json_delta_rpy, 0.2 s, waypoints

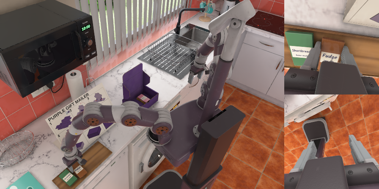R 275 -310 1182, 7 -2 -100, -1 -100 2, 80. L 313 582 932, 0 0 -100, 19 -98 0, 49. Base. Camera -424 696 2137, 57 -45 -69, -61 -79 2

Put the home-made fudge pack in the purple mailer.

{"right": {"position": {"x": 0.3, "y": 0.6, "z": 0.1}, "rotation": {"roll": 0.1, "pitch": 0.0, "yaw": 0.0}}, "left": {"position": {"x": 0.1, "y": -1.6, "z": 32.9}, "grip": 0.44}, "base": {"forward": 0.0, "left": 0.1, "turn_left": 0.0}}
